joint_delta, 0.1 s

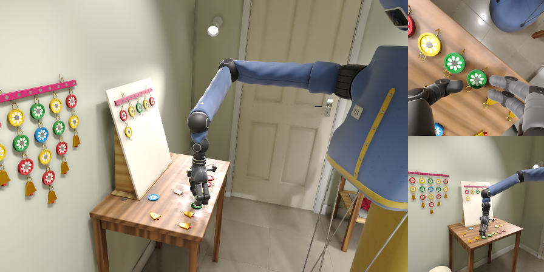R joints 90 40 -114 108 -67 -7 50, 688 -213 37, 0 1 -100, -28 96 1, 47, tips 0 -35 159, 15 34 160, -15 34 161. Torso joints 758. Base. Camera 771 805 720, -9 -93 -35, -100 7 6

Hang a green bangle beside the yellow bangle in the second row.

R485496498488510490492501t500501500i500501500m500500500 B500500500
